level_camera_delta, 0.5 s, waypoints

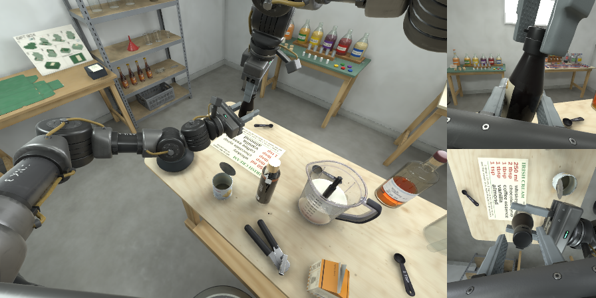R 81 317 503, -10 98 18, -45 11 -88, 46. L 89 391 524, 81 -2 59, 58 20 -79, 40. Base. Head 5 49. Camera 692, 0 75 66, 100 0 0

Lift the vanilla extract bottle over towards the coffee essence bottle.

R502492498510398482500 L500500500500500500492 B500500500
